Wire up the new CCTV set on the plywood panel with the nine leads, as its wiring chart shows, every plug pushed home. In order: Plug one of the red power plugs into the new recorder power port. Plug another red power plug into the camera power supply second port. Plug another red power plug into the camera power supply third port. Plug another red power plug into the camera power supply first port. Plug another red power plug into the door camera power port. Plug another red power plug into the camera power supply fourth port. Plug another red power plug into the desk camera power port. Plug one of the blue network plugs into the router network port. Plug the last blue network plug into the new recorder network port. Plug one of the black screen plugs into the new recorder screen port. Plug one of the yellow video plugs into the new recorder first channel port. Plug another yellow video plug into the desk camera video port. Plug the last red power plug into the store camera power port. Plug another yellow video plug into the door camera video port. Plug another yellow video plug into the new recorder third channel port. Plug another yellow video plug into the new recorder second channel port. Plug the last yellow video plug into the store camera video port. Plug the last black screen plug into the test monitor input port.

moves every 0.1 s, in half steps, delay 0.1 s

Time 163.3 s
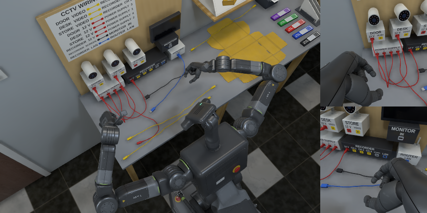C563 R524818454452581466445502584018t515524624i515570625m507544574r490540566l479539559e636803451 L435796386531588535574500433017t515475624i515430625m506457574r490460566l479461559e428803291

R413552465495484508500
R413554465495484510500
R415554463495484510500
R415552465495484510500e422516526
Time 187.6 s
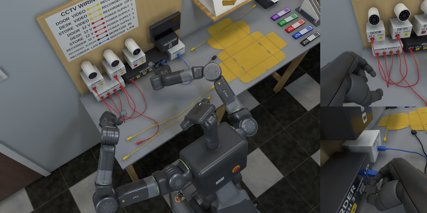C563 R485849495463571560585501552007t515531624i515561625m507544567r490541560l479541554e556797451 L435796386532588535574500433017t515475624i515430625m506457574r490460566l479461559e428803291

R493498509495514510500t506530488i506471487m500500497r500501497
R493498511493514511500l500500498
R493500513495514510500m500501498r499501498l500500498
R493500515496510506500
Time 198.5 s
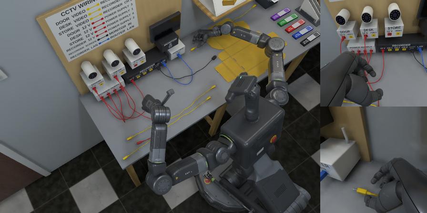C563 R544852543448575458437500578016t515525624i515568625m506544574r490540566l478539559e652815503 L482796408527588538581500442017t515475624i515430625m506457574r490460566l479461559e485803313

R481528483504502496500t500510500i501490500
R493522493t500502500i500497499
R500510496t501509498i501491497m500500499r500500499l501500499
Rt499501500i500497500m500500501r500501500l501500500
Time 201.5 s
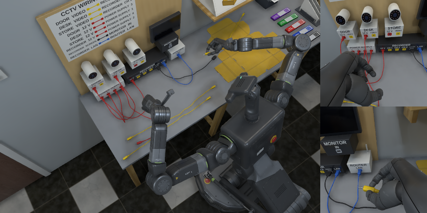C563 R558815497434573481470499595000t516535623i516557624m507545563r490543556l478542551e675794492 L482796408528588539581500442017t515475624i515430625m506457574r490460566l479461559e485803313

R524434424498522502500e472470500
R523440432498520502500e468466499
R519448440498516500500e464470501
R516460453498512500500e462480503
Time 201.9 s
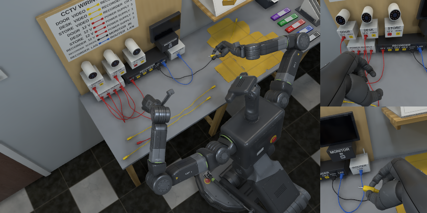C563 R562801482430571491486499599000t516536623i516557624m507545563r490543556l478542551e670788491 L482796408527588539581500442017t515475624i515430625m506457574r490460566l479461559e485803313

R511470463498510500500e466484505
R506482477498506500500e478488502
Rt502518494i503483493e492496501
Rt501511497i502489496r500500499
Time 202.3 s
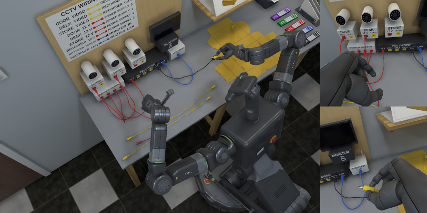C563 R565795475429571496494499600000t516536623i516557624m507545563r490543556l478542551e664784492 L482796408528588539581500442017t515475624i515430625m506457574r490460566l479461559e485803313

Rt501507498i501492498
hold
hold
hold
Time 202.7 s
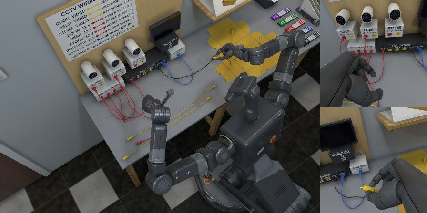C563 R565795475429571496494500600001t516535624i516557625m507545563r490543556l478542551e664784492 L482796408528588539581500442017t515475624i515430625m506457574r490460566l479461559e485803313

B500501500
B500506500
B500515500
R500496496 B500525500
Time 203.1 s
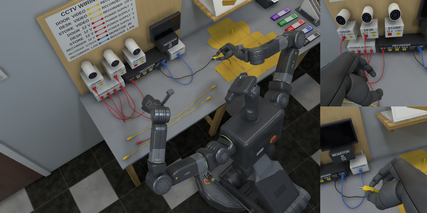C563 R564795475429571495494500600001t516535624i516557625m507545563r490543555l478542551e663784491 L482796408527588538581500442017t515475624i515430625m506457574r490460566l479461559e485803312

B499535500
B499543500
B499550500
B499556501
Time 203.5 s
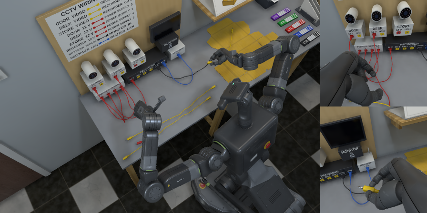C563 R554795465429571496494500600001t516535624i516557625m507545563r490543555l478542551e652784482 L471796398527588538581500442017t515475624i515430625m506457574r490460566l479461559e474803303

B499561501
B499564500
B499565500
B498565500
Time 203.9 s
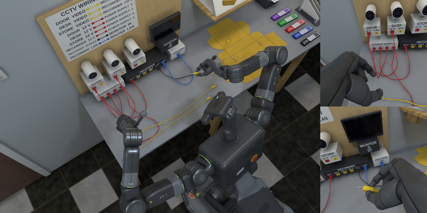C563 R534795447429571495493500600001t516535624i516557625m507545563r490543555l478542551e633784464 L451796381527588538581500442017t515475624i515430625m506457574r490460566l479461559e454803285

B498563500
B499560500
B499555501
B499549501
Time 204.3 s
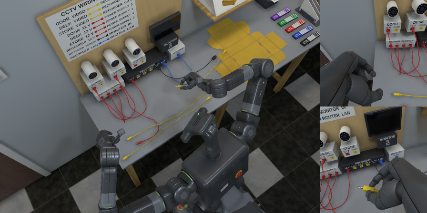C563 R513795428430571496493500600001t516535624i516557625m507545563r490543555l478542551e612784446 L430796361528588539581500442017t515475624i515430625m506457574r490460566l479461559e434803267

B499541500
B500532500
B500523500
B500513500
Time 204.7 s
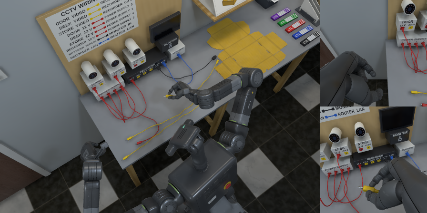C563 R498795416430571496493500600001t516535624i516557625m507545563r490543555l478542551e598785434 L416796349528588539581500442017t515475624i515430625m506457574r490460566l479461559e420803254

hold
hold
hold
hold
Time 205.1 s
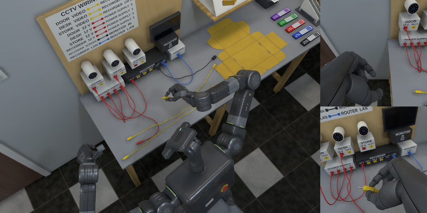C563 R496795414429571495493500600001t516535624i516557625m507545563r490543555l478542551e596785431 L414796347527588539581500442017t515475624i515430625m506457574r490460566l479461559e417803252

hold
L502498498
hold
R496498498500506500500
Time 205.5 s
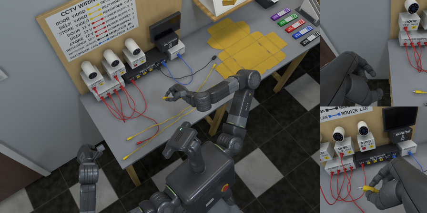C563 R496795414430571495493500600001t516535624i516557625m507545563r490543555l478542551e595784431 L414796347527588539581500442017t515475624i515430625m506457574r490460566l479461559e417803252

R482498495500514500500
R461498489500524500500
R449498484500532500500
R441498485500536500500
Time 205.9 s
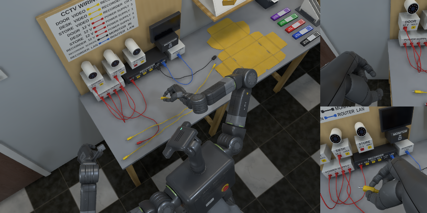C563 R492795414429571502503500600001t516535624i516557625m507545563r490543555l478542551e588779431 L414796347527588539581500442017t515475624i515430625m506457574r490460566l479461559e417803252

R441500487500538500500
R445508494500538500500
R448518506502540502500t502507498i502490496
R454536522500538502500e416488473
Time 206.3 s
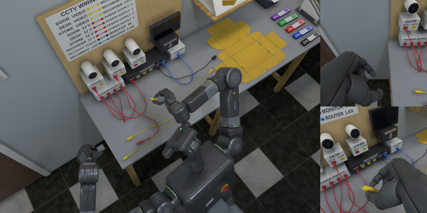C563 R479796412433571521529500596001t516535624i516557625m507545563r490543555l478542551e566769424 L414796347527588539581500442017t515475624i515430625m506457574r490460566l479461559e417803252

R459554537500538500500e432492473
R468568553500534500500e444500480
R477576562500532500500t500511497i501490496e452518498
R485578567500528500500t501513496i502488495e460520501
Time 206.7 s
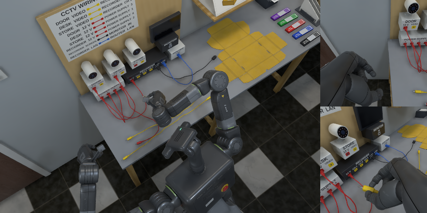C563 R470807420441571538554500584002t517534624i517556624m507545563r490543555l478542551e551767419 L414796347527588539581500442017t515475624i515430625m506457574r490460566l479461559e417803252

R489582567500526500500t501516495i503485494e460522501
R489580567500526502500t501518494i503483493e460530507
R487582569500526502500t501520492i503481491
R487584569500524500500i503480490
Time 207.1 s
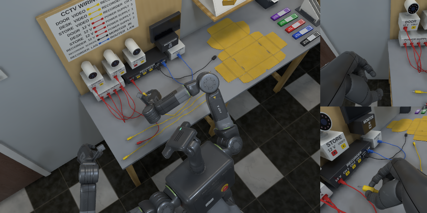C563 R467824435449571549570500572001t517535624i517556624m507545563r490543555l478542551e543772420 L414796347527588539581500442017t515475624i515430625m506457574r490460566l479461559e417803252

R488582571500524500500t502521492i504479490
R490574571500522500500
R490566575500520500500e467564519
R490550575500514500500
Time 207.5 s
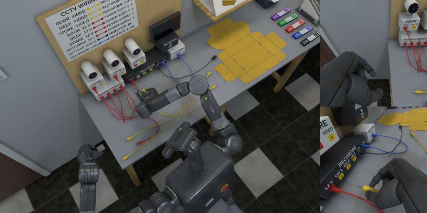C563 R464841450459571557581500558001t517535624i517556624m507545563r490543555l478542551e534784424 L414796347527588539581500442017t515475624i515430625m506457574r490460566l479461559e417803252

R490534575
R487514563
R486504549
R488498529
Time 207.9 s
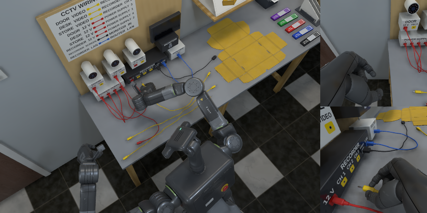C563 R462850466463571560585500553001t517535624i517556624m507545563r490543555l478542551e531793427 L414796347527588539581500442017t515475624i515430625m506457574r490460566l479461559e417803252

R495496512
R500496502t501515495i502486494
R502496500502500502500t501508498i501491497
hold
